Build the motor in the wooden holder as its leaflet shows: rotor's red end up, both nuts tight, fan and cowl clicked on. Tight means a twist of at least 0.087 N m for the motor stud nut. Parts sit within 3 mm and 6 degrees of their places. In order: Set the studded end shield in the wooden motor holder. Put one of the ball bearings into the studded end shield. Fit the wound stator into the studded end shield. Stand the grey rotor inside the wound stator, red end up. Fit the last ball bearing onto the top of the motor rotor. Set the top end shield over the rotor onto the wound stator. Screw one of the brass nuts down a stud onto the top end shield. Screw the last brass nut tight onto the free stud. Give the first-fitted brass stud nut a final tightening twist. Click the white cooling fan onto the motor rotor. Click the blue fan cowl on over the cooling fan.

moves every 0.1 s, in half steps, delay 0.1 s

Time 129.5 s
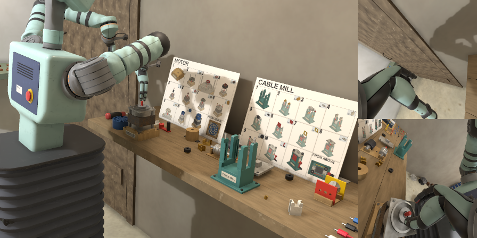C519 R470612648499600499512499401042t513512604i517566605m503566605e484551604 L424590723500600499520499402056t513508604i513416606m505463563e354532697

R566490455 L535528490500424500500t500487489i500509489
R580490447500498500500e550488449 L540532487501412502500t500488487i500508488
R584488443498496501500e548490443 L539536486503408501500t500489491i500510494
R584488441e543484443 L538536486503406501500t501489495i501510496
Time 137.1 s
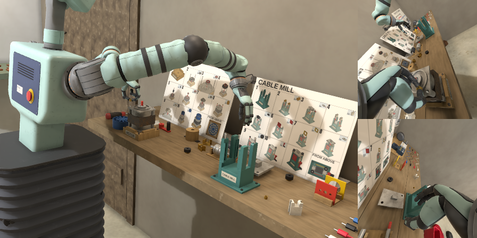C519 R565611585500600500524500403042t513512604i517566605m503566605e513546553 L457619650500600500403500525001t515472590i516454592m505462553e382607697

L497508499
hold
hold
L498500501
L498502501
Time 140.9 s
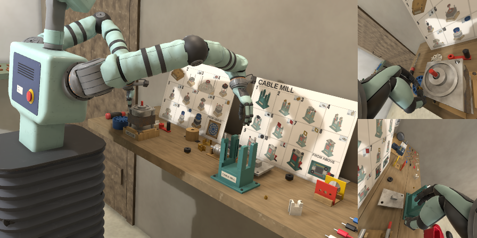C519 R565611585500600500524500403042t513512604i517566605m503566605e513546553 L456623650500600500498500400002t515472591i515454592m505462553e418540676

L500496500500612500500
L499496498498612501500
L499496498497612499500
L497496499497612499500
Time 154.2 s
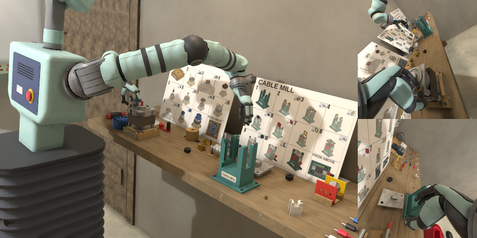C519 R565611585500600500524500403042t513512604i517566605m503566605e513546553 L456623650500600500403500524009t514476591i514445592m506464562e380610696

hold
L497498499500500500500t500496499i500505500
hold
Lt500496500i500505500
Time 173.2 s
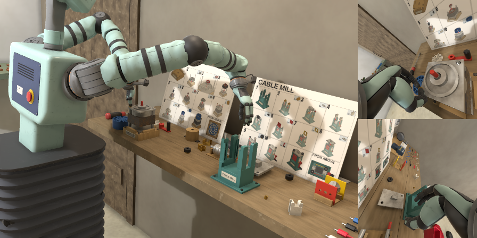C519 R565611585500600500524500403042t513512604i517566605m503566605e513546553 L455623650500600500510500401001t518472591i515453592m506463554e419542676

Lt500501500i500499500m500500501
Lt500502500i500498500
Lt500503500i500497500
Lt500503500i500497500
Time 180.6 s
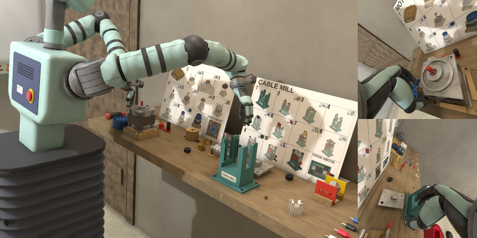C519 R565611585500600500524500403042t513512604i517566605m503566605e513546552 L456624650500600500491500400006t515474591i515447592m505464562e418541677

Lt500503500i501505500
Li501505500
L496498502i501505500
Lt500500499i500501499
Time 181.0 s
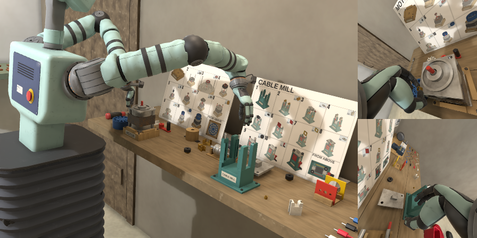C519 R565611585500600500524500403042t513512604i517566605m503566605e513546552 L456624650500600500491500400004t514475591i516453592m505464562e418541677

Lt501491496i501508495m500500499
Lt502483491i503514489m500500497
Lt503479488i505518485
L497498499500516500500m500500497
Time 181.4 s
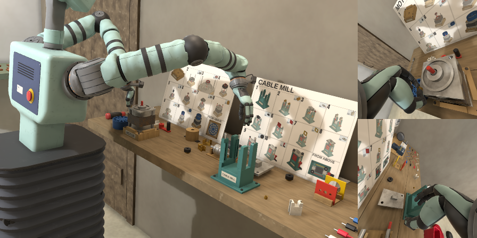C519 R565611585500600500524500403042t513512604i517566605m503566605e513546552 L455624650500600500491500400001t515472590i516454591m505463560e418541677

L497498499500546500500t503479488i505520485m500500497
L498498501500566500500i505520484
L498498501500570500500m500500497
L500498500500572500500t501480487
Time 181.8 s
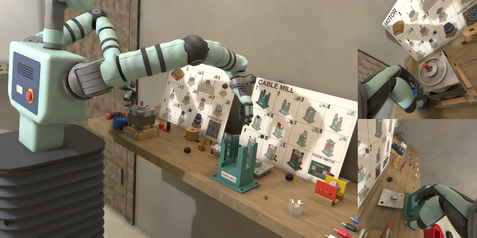C519 R565611585500600500524500403042t513512604i517566605m503566605e513546553 L456624651500600500456500410001t516472590i515454592m505463557e414538680

L500498500500572500500
L499498498500556500500i505521483m500500498
L499498498500528500500
hold
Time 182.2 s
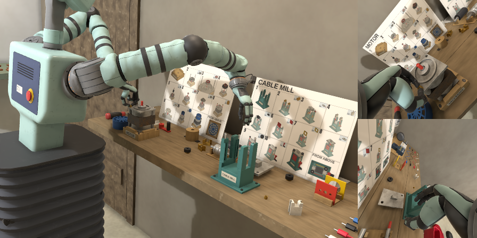C519 R565611586500600500524500403042t513512604i517566605m503566605e513546553 L456624651500600500422500438001t517472591i515453592m505463554e405537687

Li505521482m500499499
hold
hold
Lt499489494i503512492
Lt499500500i500501500m500501500
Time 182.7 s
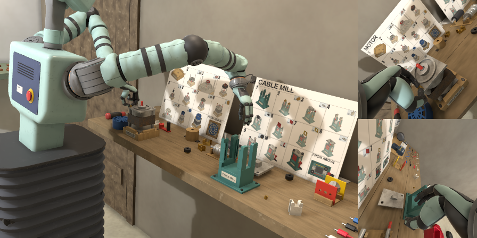C519 R565611585500600500524500403042t513512604i517566605m503566605e513546552 L456624651500600500421500439001t517472591i515453592m505462553e404537687

Lt500501500i500499500
Lt500502500i500498500
Lt500503500i500498499
Lt500503500i500497500
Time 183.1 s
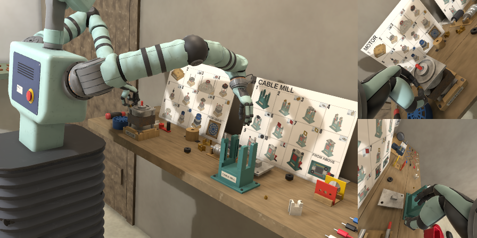C519 R565611585500600500524500403042t513512604i517566605m503566605e513546552 L456624651500600500421500439003t517473591i515451593m505463553e405537687

Lt499505500i499493499m500500504
Lt498502500i499492499m500500505
Lt498500500m500501506
Li499495500m500500505
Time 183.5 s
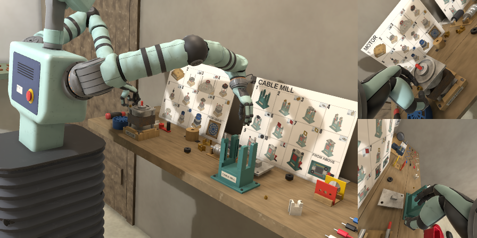C519 R565611585500600500524500403042t513512604i517566605m503566605e513546552 L456624651500600500421500439010t516477591i515446591m505464557e405537687

L498498501t499499500m500500504
hold
hold
L500498500500470500500i499498502
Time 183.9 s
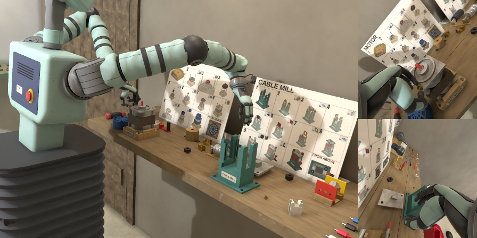C519 R565611585500600500524500403042t513512604i517566605m503566605e513546553 L456624651500600500421500439009t515476591i515444590m505464562e405537687

L500498500500442500500
L498498496500434500500i500500501
L497496497500432500500i501503500
L495496498500432500500e537518474
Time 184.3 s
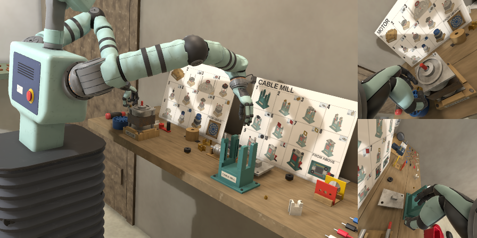C519 R565611585500600500524500403042t513512604i517566605m503566605e513546553 L456624651500600500452500413010t515476591i514442592m505464562e411538682

L495498498500432500500i500503499
L496498500500432500500
L496498500501434502500
L497498499501434502500
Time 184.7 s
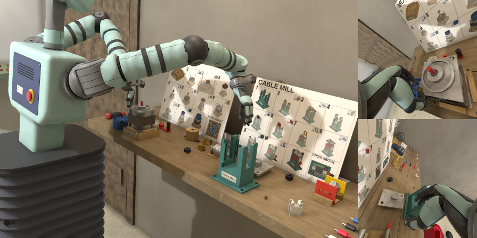C519 R565611585500600500524500403042t513512604i517566605m503566605e513546552 L455624650500600500502500400009t515476591i515445592m505464562e418541677

L497498499502434499500
L497498497502434499500e516530497
L497498499500438500500
L496498502500462500500
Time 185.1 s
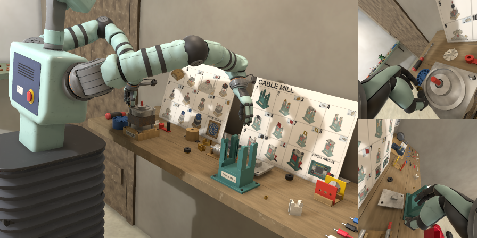C519 R565611585500600500524500403042t513512604i517566605m503566605e513546552 L455624650500600500551500414009t515476591i515446591m505464562e422546675

L496496500500488500500
hold
L497498499
Lt500499500i500503500
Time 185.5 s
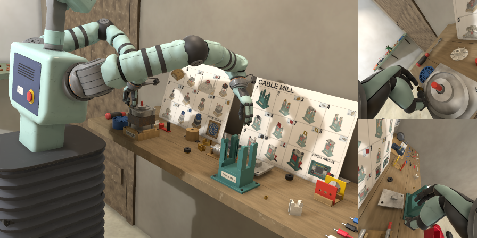C519 R565611585500600500524500403042t513512604i517566605m503566605e513546552 L455624650500600500560500420009t515476590i515446592m505464562e423548675

Lt500496500i501505500
hold
Li501505500
Lt500498500i500505500
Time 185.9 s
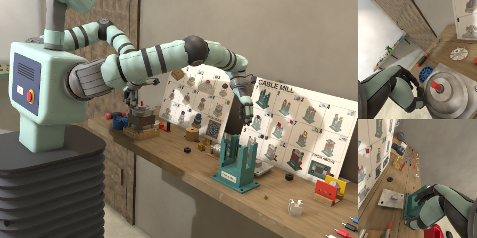C519 R565611585500600500524500403042t513512604i517566605m503566605e513546552 L455624650500600500560500420004t515473591i515450592m505464562e423548675

Lt500503500i500505500
Lt500502500i500501500
Lt501493496i502507495m500500499
Lt502483491i503514489m500500498
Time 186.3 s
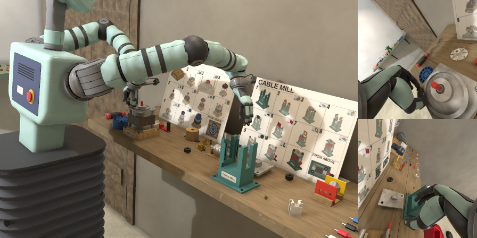C519 R565611585500600500524500403042t513512604i517566605m503566605e513546552 L455624650500600500560500420003t515474591i515453592m505464562e423548675

Lt503478486i504518485m500500497
L498496501500504500500t503480488
L498498501500530500500t503479487i504520485m500500497
L498498501499558498500
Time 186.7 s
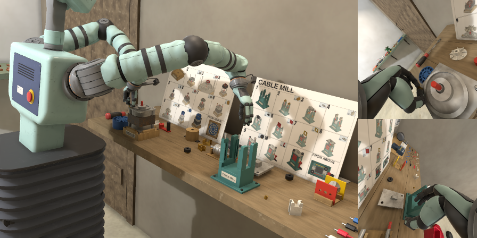C519 R565611585500600500524500403042t513512604i517566605m503566605e513546552 L455624650499600500556500417000t515472590i516453591m505464559e423548675

L498498501500570500500m500500497
L499498503500572500500e485480506
L501500502500572500500
L501500502500566500500i505521483m500500498
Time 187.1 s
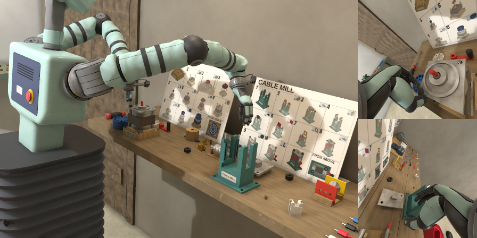C519 R565610585500600500524500403042t513512604i517566605m503566605e513546553 L455624650500600500507500400001t518472591i515453592m505464556e420543676

L500500500500540500500
L497500499500514500500
Lt498479486m500499499
hold
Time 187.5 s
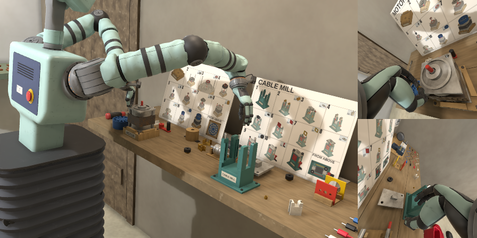C519 R565611585500600500524500403042t513512604i517566605m503566605e513546553 L456624650500600500482500402001t519471591i515453592m505464554e417540678

hold
Lt499484490i504517487m500499499
Lt499494497i501507496m500501500
Lt500501500i500499500m500501500
Lt500502500
Li500498500
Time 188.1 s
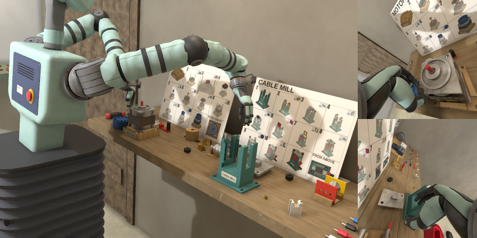C519 R565611585500600500524500403042t513512604i517566605m503566605e513546552 L456624650500600500482500402001t518472590i515452592m505463553e417540677

Lt500503500i500497500
L496498502500500500500t499505500i499493499m500500502
Lt498503500m500500505
L497496499t497501500i499497499m500500505
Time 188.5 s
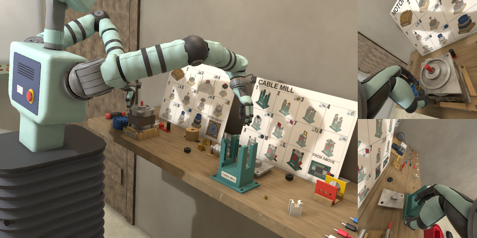C519 R565611585500600500524500403042t513512604i517566605m503566605e513546552 L456624650500600500482500402008t518476590i515447592m505464554e417540677

Lm500500505
Lm500500504
Lt499500500m500500504
hold
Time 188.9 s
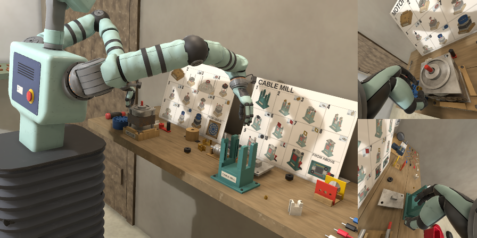C519 R565611585500600500524500403042t513512604i517566605m503566605e513546552 L456624650500600500482500402009t515476590i515445591m505464560e417540677

hold
L496498502500470500500
L496498502500440500500
L497498499500430500500
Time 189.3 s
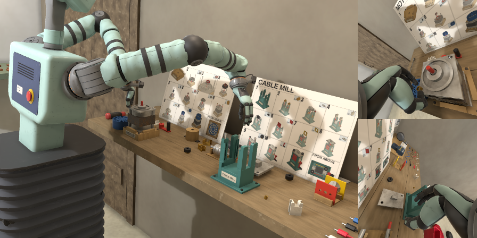C519 R565611585500600500524500403042t513512604i517566605m503566605e513546552 L455624650500600500498500400009t515476590i515445591m505464562e418540677

L498498496500430500500e519530494
L497498497500430500500
L496498500500434500500
L496498500500460500500
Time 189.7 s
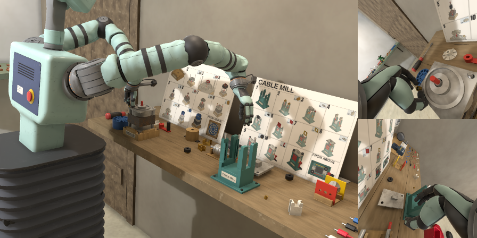C519 R565611585500600500524500403042t513512604i517566605m503566605e513546552 L456624650500600500550500413009t515476590i515445591m505464562e422546675

hold
hold
Lt500498500i500503500
Lt500496500i501505500
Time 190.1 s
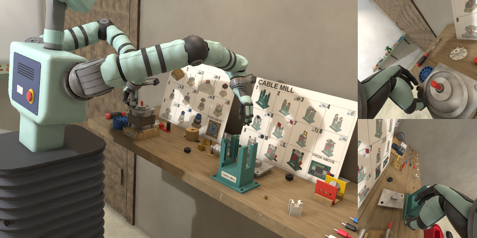C519 R565611585500600500524500403042t513512604i517566605m503566605e513546552 L455624650499600500559500419009t515476590i515445591m505464562e423548675

Lt500496500
Lt500497500i501505500
Lt500498500i500505500
Lt500503500i500505500
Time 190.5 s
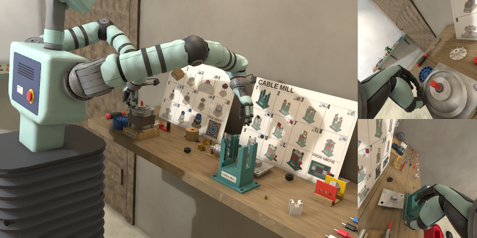C519 R565611585500600500524500403042t513512604i517566605m503566605e513546552 L455624650499600500559500419002t515472591i516451592m505464562e423548675

Lt500502500i500501500
Lt501493496i502507495m500500499
Lt502483491i503514489m500500497
Lt503479487i504518485
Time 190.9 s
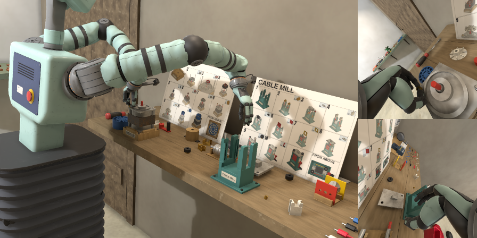C519 R565611585500600500524500403042t513512604i517566605m503566605e513546552 L455625650499600500559500419001t515472590i516453591m505464562e423548675

L498496501500504500500m500500497
L498496501500530500500t503479487i504520485m500500497
L498496501499556498500
L499496503499568498500m500500497e487480505
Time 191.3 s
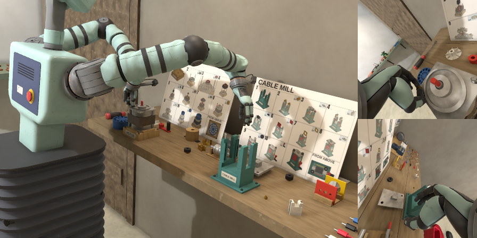C519 R565611585500600500524500403042t513512604i517566605m503566605e513546552 L455624650500600500546500411000t515471590i515453592m505464558e423547675

L499498503500572500500
L501498502500572500500
L501498502500566500500i505521483m500500498
L500498500500542500500
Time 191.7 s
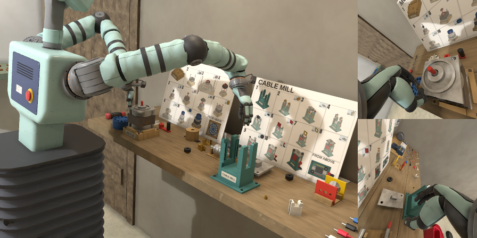C519 R565611585500600500524500403042t513512604i517566605m503566605e513546553 L455624650500600500494500400000t518471591i515452592m505464556e419541676

hold
Lt498480486m500499499
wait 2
Lt499489494i503512492
Lt501500500i500501500m500501500
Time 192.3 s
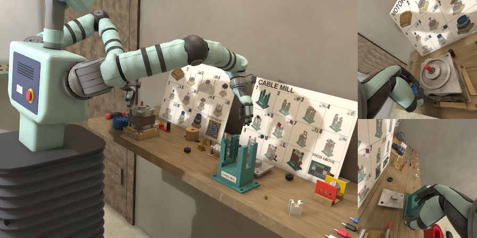C519 R565611585500600500524500403042t513512604i517566605m503566605e513546553 L456624650500600500481500402001t518471591i515452593m505463553e417540678

Lt501501500i500499500
Lt501502500i500498500
Lt500503500i500497500
Lt500503500i500497500
Lt498504500i499495499m500500504
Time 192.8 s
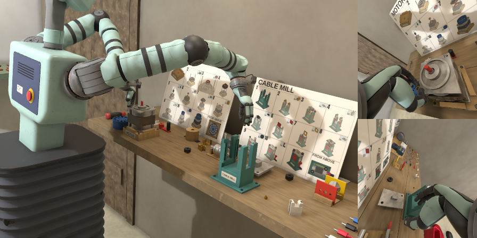C519 R565611585500600500524500403042t513512604i517566605m503566605e513546552 L456624650500600500481500402003t519473591i515450593m505464554e417540678

Lt497502500m500500505
Lt497501500m500499506
Lm500500505
Lt498500500m500500504
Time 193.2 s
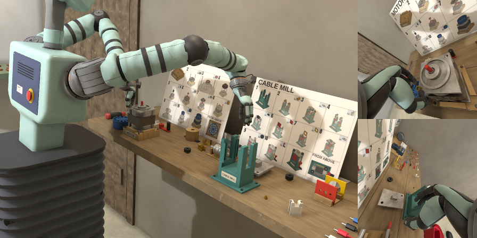C519 R565611585500600500524500403042t513512604i517566605m503566605e513546552 L456624650500600500481500402008t516476591i515446592m505464558e417540678

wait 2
Ri500501500
Rt500495501i499507501m500491496
Rt500487501i497515501m501478483
Rt500481499i496518499m502473467
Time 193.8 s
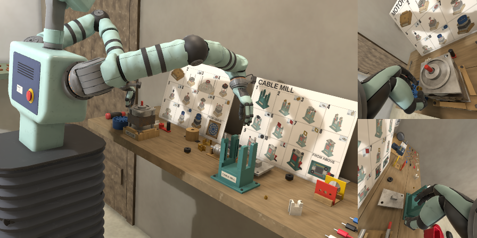C519 R565611585500600500524500403042t513511604i517568606m503564605e513546553 L456624650500600500482500402009t515476591i514445592m505464562e417540678

Rt500482498i496515497m502481464
Rm501492475
Rm500499490
Rm500499496
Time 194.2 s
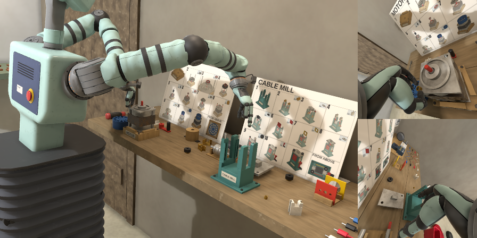C519 R565611585500600500524500403059t512491604i513588604m505537567e513546553 L456624650500600500482500402009t515476591i514445592m505464562e417540678

hold
hold
R493488494500494500500t500505501i500490499m500500499 L498486501
R486480487500486500500t500509500i500484491 L496472502
R475472472500470500500t500512495i500484488 L492458506
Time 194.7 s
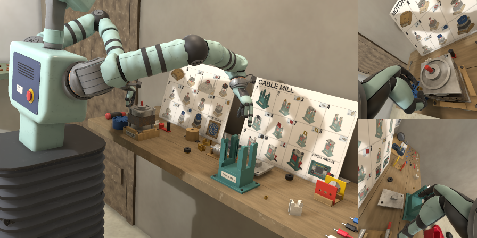C519 R565610585500600500526500403059t512490603i512586604m505536563e513545551 L456623650500600500482500402009t515476591i514445592m505464562e417539678

R464464456500452500500t500514489i500489489 L487448516500498500500
R449462441500434500500t500512487i501490494 L475452543500494500500e448476531
R440466430498422501500t501511491i502490498 L462462568500492500500e429482547
R437472427498416501500t501511495i501490499 L453472585500490500500
